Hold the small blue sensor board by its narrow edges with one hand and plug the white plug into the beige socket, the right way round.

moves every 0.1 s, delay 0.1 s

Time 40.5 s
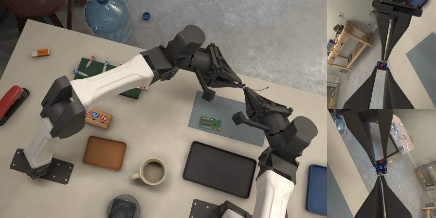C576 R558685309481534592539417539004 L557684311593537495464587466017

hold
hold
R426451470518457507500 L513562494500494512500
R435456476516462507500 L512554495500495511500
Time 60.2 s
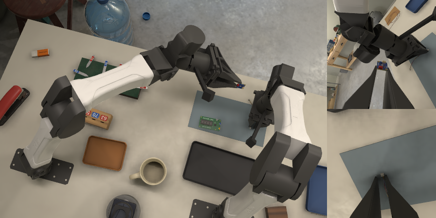C576 R578735292500600498407501536012 L557683311593536495464587466017

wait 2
R500501501501500500500
R500494503503500499500
R499492501
R499492499501500500500
R500494501502500499500
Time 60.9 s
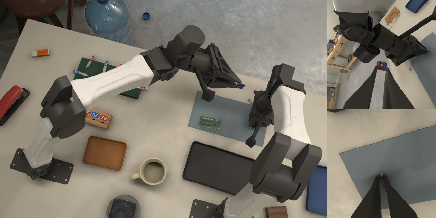C576 R578735292500600498407501536012 L557683311593536495464587466017

R501495505503500499500
R501499504502500499500
R499503501500500500500
R499506499498500501500
R498510497497500501500
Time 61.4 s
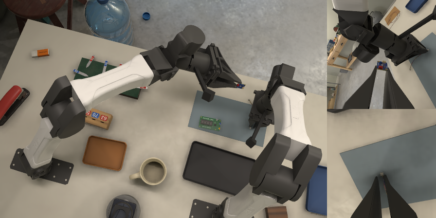C576 R578735292500600499407501536012 L557683311593536495464587466017

R498510497497500501500
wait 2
R500499501501500500500
R501492503503500499500
R499491502
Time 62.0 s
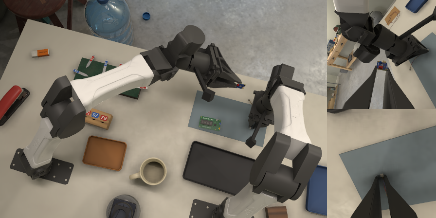C576 R578735292500600498407501536012 L557683311593536495464587466017

R499491501503500500500
R499493503503500500500
R499496505503500500500
R500499504502500500500
R499503502501500501500
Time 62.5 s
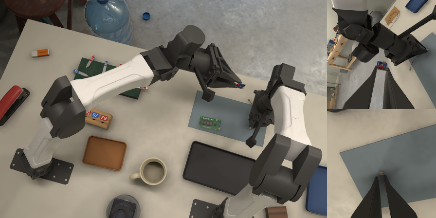C576 R578734292500600500407500536012 L557683311593536495464587466017

R498507500499500501500
R496510498497500502500
R497511497
hold
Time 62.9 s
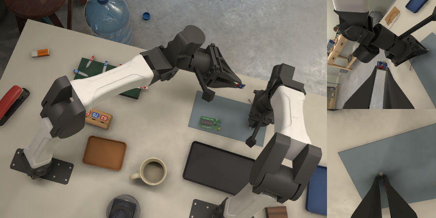C576 R578735292500600499407500536012 L557683311593536495464587466017

hold
R496507495497500502500
R495507493496500502503
R496507493496500502503
R495507494496500503495
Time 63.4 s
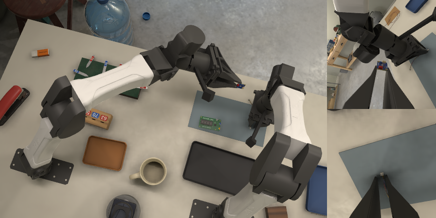C576 R578735292500600498407501536015 L557683311593536495464587466017

hold
hold
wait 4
R495507494496500502503
R495507494496500502503
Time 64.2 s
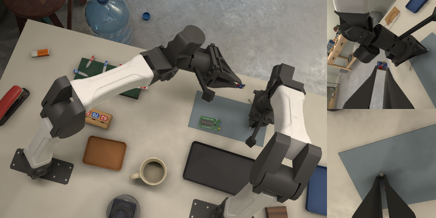C576 R578735292500600498407501536010 L557683311593536495464587466017

R494507494496500503495
hold
hold
hold
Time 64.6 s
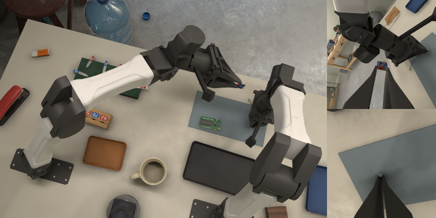C576 R578735292500600498407501536005 L557683311593536495464587466017

hold
R496507494496500502497
hold
hold
hold
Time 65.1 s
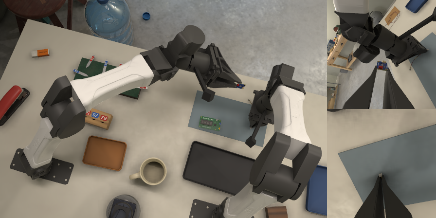C576 R578735292500600498407501536004 L557683311593536495464587466017

hold
R496507494496500502504
hold
hold
hold
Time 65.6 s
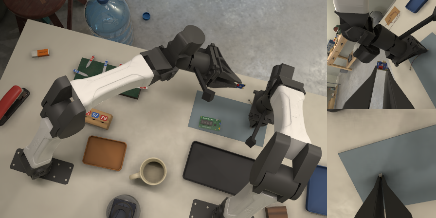C576 R578735292500600498407501536004 L557683311593536495464587466017

hold
R498492495
R500477496
R502464500499502502500
R504458503504505501500
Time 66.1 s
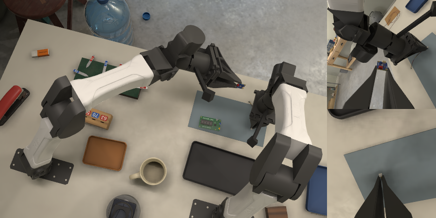C576 R578729291498600494407500536004 L557683311593536495464587466017

R503464508510513502500
R501475513515520503500
R498485518517525504500
R497491519518527505500
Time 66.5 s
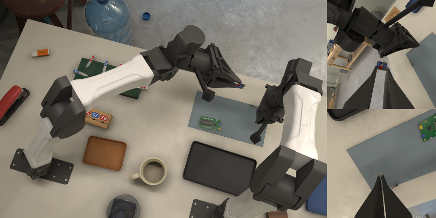C576 R578720295495599509417491555004 L557683311593536495464587466017

R497494519518528507500
R498494520519529509500
R499491521520529511500
R499488521521528513500
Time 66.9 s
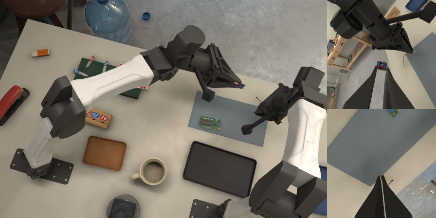C576 R577719303493594534444468576004 L557683311593536495464587466017

R500484519521527514500
R500481517521526515500
R501477514521524516500
R501474511521523518500
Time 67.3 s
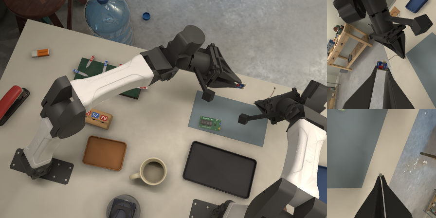C576 R578713309493580560479440577004 L557683311593536495464587466017

R501472507521521519500
R499470504521518520500
R498468500521516520500
R497467497520514520500
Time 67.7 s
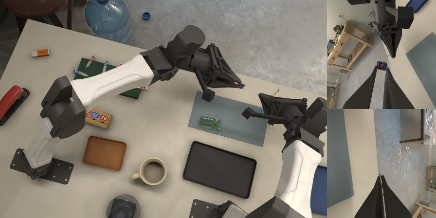C576 R578703312493559580515421560004 L557683311593536495464587466017

R494468493519511520500
R489469492517508518500
R479473494512505513500
R471478498
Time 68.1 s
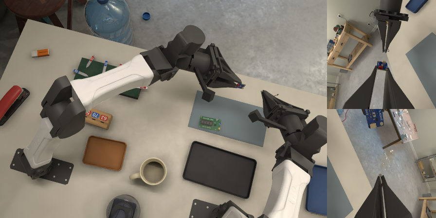C576 R574692310493540591539417539004 L557683311593536495464587466017

R472485499
R478491499501500501500
R485496498
R488499499
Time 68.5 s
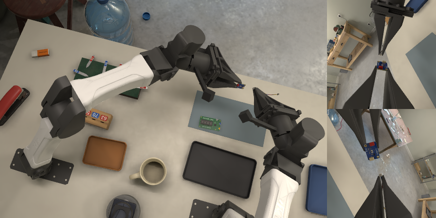C576 R566687310492537593540416537004 L557683311593536495464587466017

R491500499
R494501499
hold
hold
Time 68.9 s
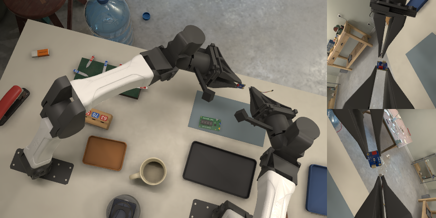C576 R564686310492537593540416537004 L557683311593536495464587466017

hold
hold
hold
hold
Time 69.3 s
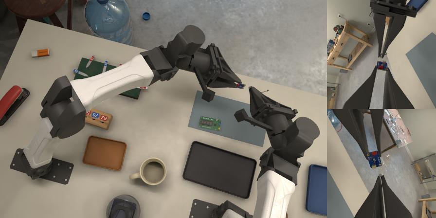C576 R564686310492537593540416537004 L557683311593536495464587466017

hold
hold
hold
hold
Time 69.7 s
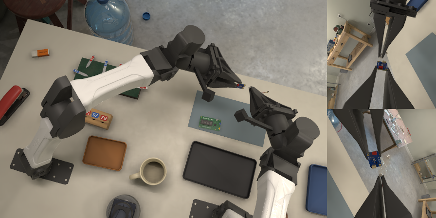C576 R564686310492537593540416537004 L557683311593536495464587466017

hold
hold
hold
hold
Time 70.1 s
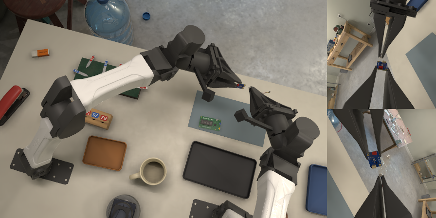C576 R564686310492537593540416537004 L557683311593536495464587466017

hold
R496502497499499502500 L500496499500501499500
R494502496499498502500 L500496498
R492501496499497503500 L500495496500502499500
R491501496499496503500
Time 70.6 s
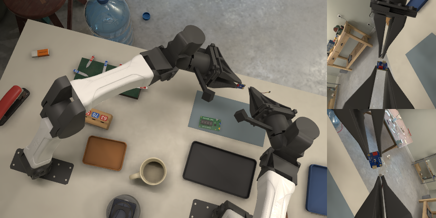C576 R563686310491537593540416537004 L557683311593536494464587466017

R491501496499496503500 L501495497500502499500
R491500496500496503500 L501495497
hold
R495500497500497502500
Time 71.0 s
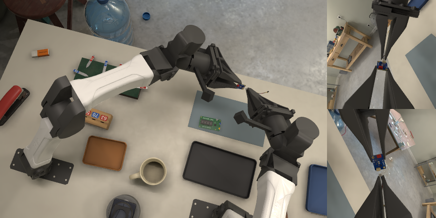C576 R561686309486537592541418539004 L557683311593536493464587466017

hold
hold
hold
hold
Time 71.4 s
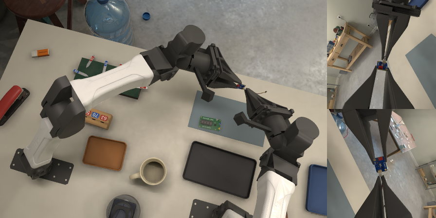C576 R561686309485536592541418539004 L557683311593536493464587466017

hold
hold
hold
hold
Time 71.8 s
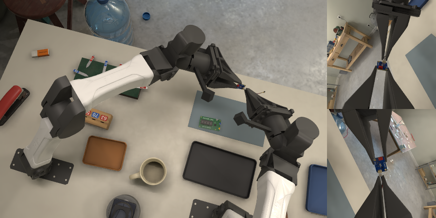C576 R561686309485536592541418539004 L557683311593536493464587466017

hold
hold
R496501498 L500496498500502499500
R495500498500498502500
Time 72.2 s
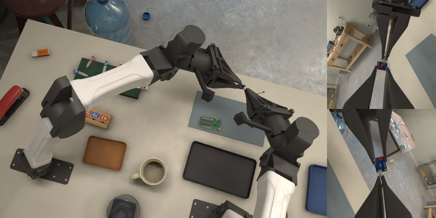C576 R561686309484536592541418540004 L557683311593536493464587466017

hold
hold
hold
hold
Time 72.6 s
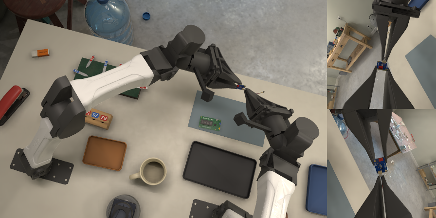C576 R560685309484536592541418540004 L557682311593535493464587466017

R497501498
hold
R497501498499500502500
L501497501501500499500
L501497501501499499500
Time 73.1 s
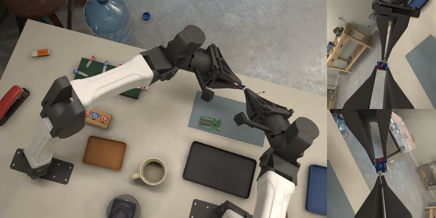C576 R560685309484536592542418540004 L556682311593536493464587466017

hold
R497501499
hold
hold
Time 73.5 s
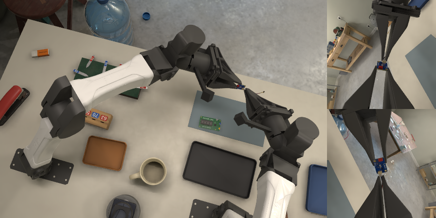C576 R560685309483536592542419540004 L557682311593535493464587466017

R497501498500499502500
R496500498500498502500 L501497501501500499500
R495500498 L501497500
R493500498500497502500
R494500497500497502500 L500497501500500499500
hold
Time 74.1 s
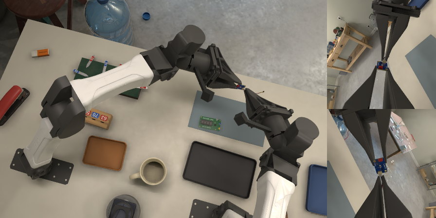C576 R560685309483536592542419540004 L556682311593535493464587466017

hold
L501497499
hold
hold
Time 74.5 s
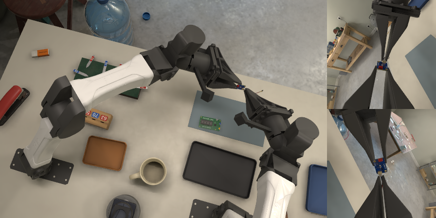C576 R560685309483536592542419540004 L557682310593535493464587466017

hold
hold
R490498497501495502500 L501499498500501499500
R487496496501494503500 L501501497500501500500
R488496496501494503500 L501501498
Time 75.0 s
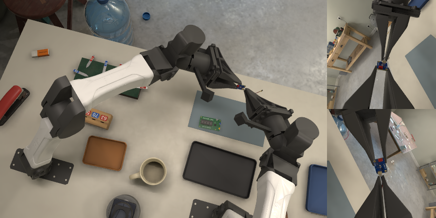C576 R560685309482536592542419540004 L557682310593535492464587466017

hold
hold
hold
hold
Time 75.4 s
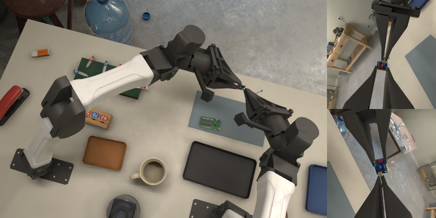C576 R560685309482536592542419540004 L557682310593535492464587466017

hold
R488497497502494501500 L502503498
L503505498500499501500
R488497497502494500500 L504506498
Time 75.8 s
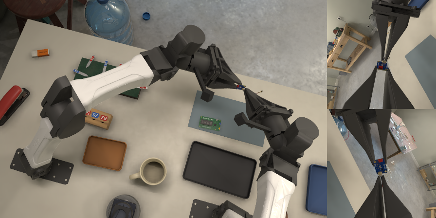C576 R560685309482536592542418540004 L557683310593536492464587466017

R488498497502494499500 L505508498501498502500
R488498497502494498500 L505509497
R488498498 L506510497501497503500
hold
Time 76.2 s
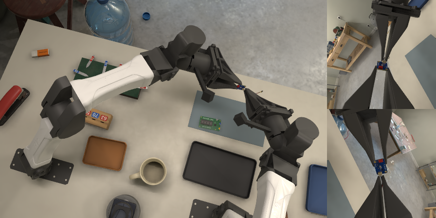C576 R560685309483536592541418540004 L557683310593536494464587466017

hold
R486497497502493500500 L504509497500499502500
hold
hold
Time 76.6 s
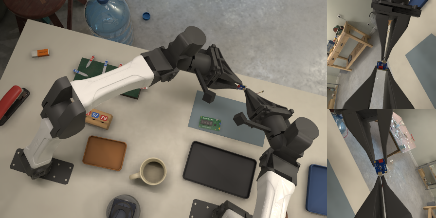C576 R560686309484536592540417540004 L557683310593536494464587466017

hold
hold
R477490495504488501500 L506516496500498504500
R468483492506483502500 L507524496500497505500
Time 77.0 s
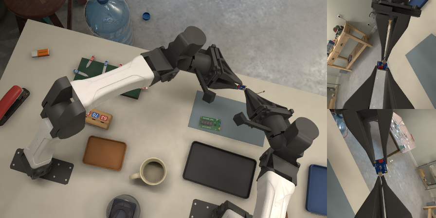C576 R560686309484536592540417540004 L557683310593536494464587466017

R460477489509478503500 L509531495500497507500
R453471487511474504500 L510536494500496508500
R452470487511474504500 L510538494
R452470487511474504500
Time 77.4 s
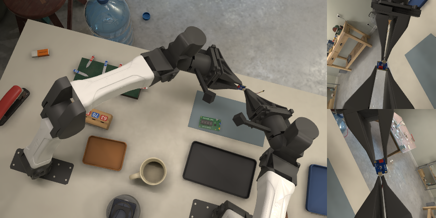C576 R559686309483536592539417540004 L558684310593537494463587466017

hold
hold
R446466484513471505500 L511543494500496509500
R441462482514468505500 L511548493500495510500
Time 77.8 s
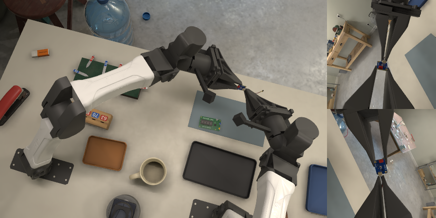C576 R559686309483536592539417540004 L558684310593537494463587466017

R441462481514467505500 L511548493
R441462481
hold
hold
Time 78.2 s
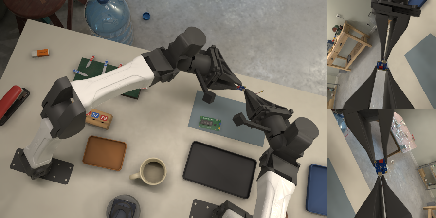C576 R559686308482537591539417541004 L558684310593537494463586466017

hold
hold
R440460481515467505500 L512548494
R436457479516464506500 L512552493500495511500
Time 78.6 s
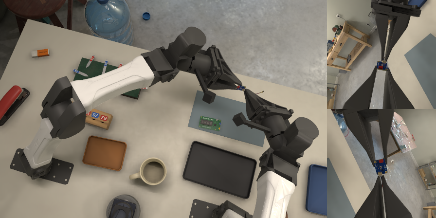C576 R559686308482537591539417541004 L558684310593537494463586466017

R432454477517461506500 L513556493500494512500
R431454476 L513556493
hold
hold
R427451473519458507500 L513560493500494513500
R423449471520456507500 L514563492
R423448471 L514564492
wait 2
R419446467521453507500 L514568492500493514500
R415444465522451507500 L515572492500493515500
R415443464522451508500 L515572492
L514572492
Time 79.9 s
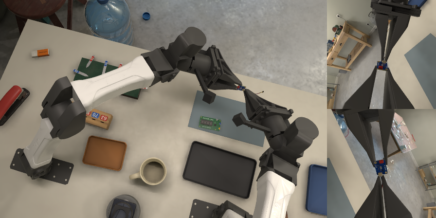C576 R558686308481536591539417541004 L558685309592538494463586466017

hold
hold
hold
hold
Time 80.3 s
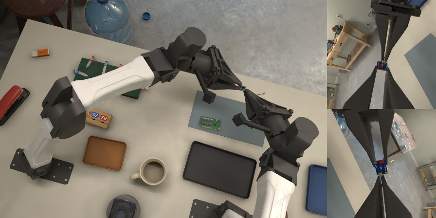C576 R558686308481536591539417541004 L558685309593538494463586466017

hold
hold
R423448470520455507500 L513565493500493514500
R430453475518460506500 L512558493500494512500
